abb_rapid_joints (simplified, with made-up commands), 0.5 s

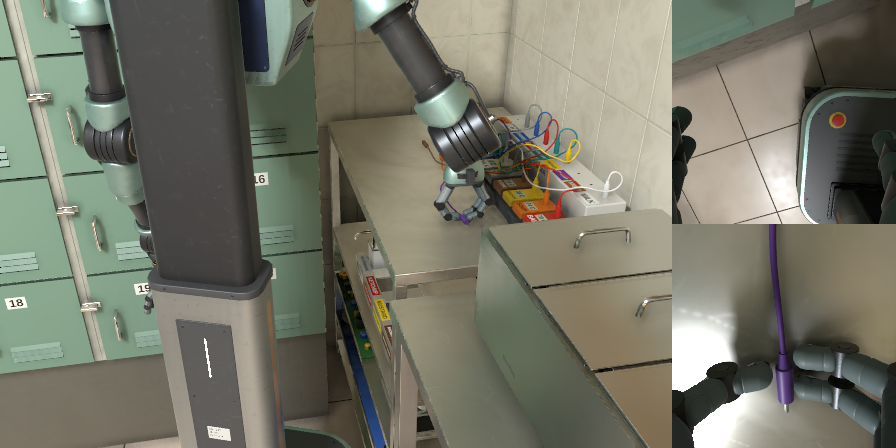R joints -18 36 98 33 -82 69, 312 -424 881, -6 -3 -100, 43 -90 0, 13, tips 0 -16 129, 12 14 131, -12 14 131. L joints -6 2 32 -1 -18 91, 216 263 608, 15 3 -99, 0 -100 -3, 126, tips 0 75 145, 12 -74 147, -12 -74 147. Torso joints 907. Base. Camera -1073 -463 1641, 85 20 -49, 22 -98 -3
T_ROB_R: MoveAbsJ [-17.8,35.7,98.3,32.9,-82.5,69.5], v10, fine, tool0;
T_ROB_R: g_MoveTo 13.0;
T_ROB_R: Set_thumb [0.0,-16.0,129.1];
T_ROB_R: Set_index [11.5,14.2,130.5];
T_ROB_R: Set_middle [-11.5,14.0,130.8];
T_ROB_L: MoveAbsJ [-5.9,1.7,32.4,-0.7,-17.8,90.6], v10, fine, tool0;
T_ROB_L: g_MoveTo 126.1;
T_ROB_L: Set_thumb [0.0,75.1,145.5];
T_ROB_L: Set_index [11.5,-74.1,146.5];
T_ROB_L: Set_middle [-11.5,-74.1,146.5];
Set_torso [907.1];
Set_base [0.0,0.0,0.0];

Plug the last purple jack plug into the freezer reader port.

T_ROB_R: g_MoveTo 5.6;
T_ROB_R: Set_thumb [0.0,-14.4,129.0];
T_ROB_R: Set_index [11.5,6.3,130.6];
T_ROB_R: Set_middle [-11.5,10.0,130.2];
Set_base [0.1,0.1,0.0];
